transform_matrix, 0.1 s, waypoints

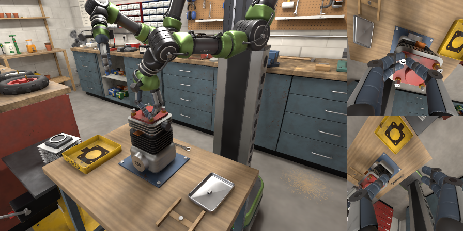R 535 -335 384, 0 0 -100, -59 -81 0, 70, tips 0 -45 145, 12 43 147, -12 43 146. L 588 -59 256, 2 2 -100, 20 -98 -1, 0, tips 0 8 145, 12 -9 146, -12 -9 145. Base. Camera 1027 395 549, -70 -56 -44, -61 79 -4
right matrix: 0.806 -0.592 0.002 0.535 -0.592 -0.806 0.001 -0.335 0.001 -0.002 -1.000 0.384; gripper: 0.070; thumb: 0.000 -0.045 0.145; index: 0.012 0.043 0.147; middle: -0.012 0.043 0.146
left matrix: 0.979 0.204 0.017 0.588 0.204 -0.979 0.016 -0.059 0.020 -0.012 -1.000 0.256; gripper: 0.000; thumb: 0.000 0.008 0.145; index: 0.012 -0.009 0.146; middle: -0.012 -0.009 0.145
base: 0.000 0.000 0.000

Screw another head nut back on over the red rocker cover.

right matrix: 0.811 -0.585 0.003 0.535 -0.585 -0.811 0.000 -0.334 0.002 -0.001 -1.000 0.384; gripper: 0.071
left matrix: 0.797 -0.604 0.032 0.585 -0.603 -0.797 -0.020 -0.059 0.038 -0.003 -0.999 0.258; thumb: 0.000 -0.002 0.140; index: 0.012 0.000 0.142; middle: -0.012 -0.003 0.143
